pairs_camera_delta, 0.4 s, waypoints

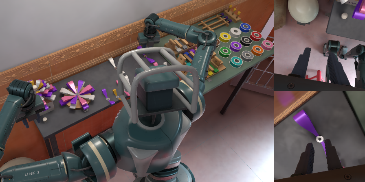R 52 -221 1588, -11 61 79, 96 -13 24, 22. L -404 120 1109, -11 60 80, 82 -40 41, 35. Base. Camera 1943, 11 -60 -79

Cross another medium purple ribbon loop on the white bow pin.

R: position x=-3 y=+16 z=+22 rotation rx=+0.3 ry=-0.5 rz=-0.6 | L: position x=+0 y=+0 z=+0 | base forward=+0 left=+0 turn_left=+0.0
